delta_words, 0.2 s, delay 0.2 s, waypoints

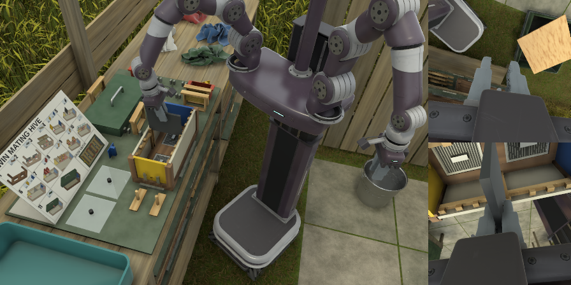R -163 904 978, 26 97 -1, 25 -6 97, 12. L 518 817 657, 1 100 0, -11 0 -99, 24. Base. Camera 1151, 2 73 68, 100 -3 0

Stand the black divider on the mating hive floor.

R down 14 away 9 tipnear 3 cw 1 close 12 L away 1 B500500500
